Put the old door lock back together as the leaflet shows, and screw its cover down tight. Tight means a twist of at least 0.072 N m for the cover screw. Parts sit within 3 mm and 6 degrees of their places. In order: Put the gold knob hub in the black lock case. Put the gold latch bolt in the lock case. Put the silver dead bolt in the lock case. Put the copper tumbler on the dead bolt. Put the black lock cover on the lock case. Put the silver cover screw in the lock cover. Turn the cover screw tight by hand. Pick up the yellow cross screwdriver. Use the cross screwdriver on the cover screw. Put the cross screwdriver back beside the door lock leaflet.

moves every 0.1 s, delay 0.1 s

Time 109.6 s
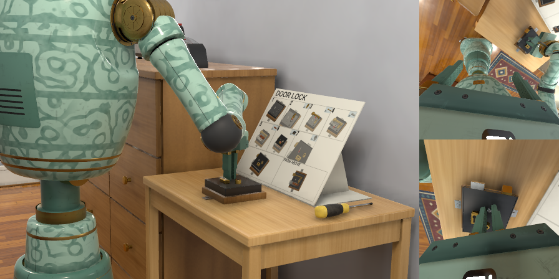C511 R516607647501600499545500589012e509562576 L453534683508598482576482437110e393515725

R500500499500446500500e505496498
R499499499500446500500
R499499500500446500500e505496499
R500500500501447500500
R500500500501447500500e504496499
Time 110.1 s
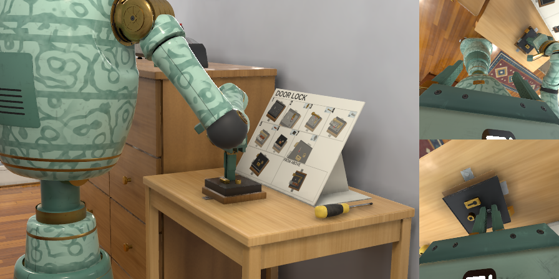C511 R516607647501600499456501590012e512560576 L453534683508598482576482437110e393515725

R500499500500446500500
R500499500500446500500e505496500
R500500500500446500500
R499500499500446500488e504496499
R500499499500447500500
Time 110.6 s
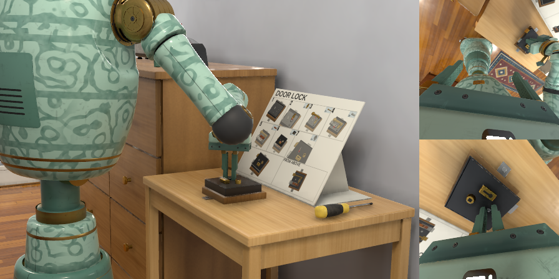C511 R517607647501600499400501500009e515557575 L453534683508598482576482437110e393515725

R499499500500450500500e504497499
R499499500500467500500
R499499500500491501500
R499500500501520501500
R499500500501543500500e495504499
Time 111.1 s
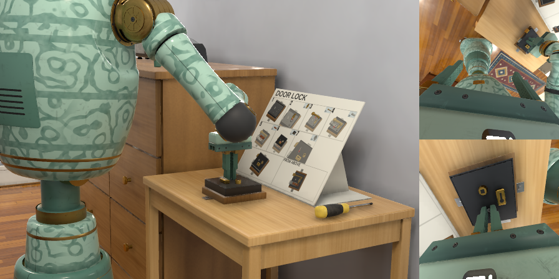C511 R517607647501600500406501465008e516556575 L453534683508598482576482437110e393515725

R499500500500553500500
R499500500500554500500e494505501
R499500500500554500500
R499500500500554500500e493505501
R499500500500554500500
